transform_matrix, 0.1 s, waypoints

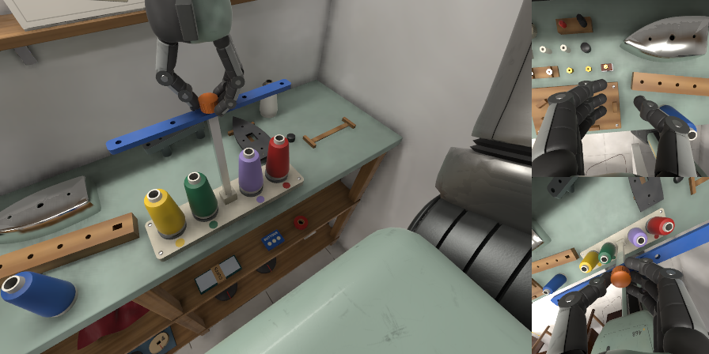R 425 -134 282, 1 1 -100, -38 -92 -1, 22, tips 0 -20 145, 23 15 146, 0 20 147, -23 15 145. L 491 363 152, 29 -4 -96, -14 -99 0, 39, tips 0 29 145, 23 -28 146, 0 -28 146, -23 -28 147. Base. Camera 117 -39 482, 53 -34 -78, -54 -84 0
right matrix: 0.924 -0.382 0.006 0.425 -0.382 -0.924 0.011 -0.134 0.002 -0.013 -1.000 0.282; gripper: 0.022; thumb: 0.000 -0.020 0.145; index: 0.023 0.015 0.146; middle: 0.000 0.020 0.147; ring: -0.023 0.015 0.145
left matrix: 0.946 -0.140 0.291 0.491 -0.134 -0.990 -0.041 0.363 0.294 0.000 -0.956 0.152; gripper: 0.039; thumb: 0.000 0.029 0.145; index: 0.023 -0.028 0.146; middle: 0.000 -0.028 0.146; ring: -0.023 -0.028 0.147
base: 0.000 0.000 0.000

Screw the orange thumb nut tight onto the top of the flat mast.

right matrix: 0.228 -0.974 0.011 0.425 -0.974 -0.227 0.008 -0.135 -0.005 -0.013 -1.000 0.282; gripper: 0.008; thumb: 0.000 -0.013 0.142; index: 0.023 0.016 0.146; middle: 0.000 0.014 0.145; ring: -0.023 0.015 0.146
left matrix: 0.945 -0.141 0.294 0.491 -0.135 -0.990 -0.041 0.363 0.297 -0.001 -0.955 0.153; gripper: 0.040; ring: -0.023 -0.027 0.147
base: 0.000 -0.001 -0.001
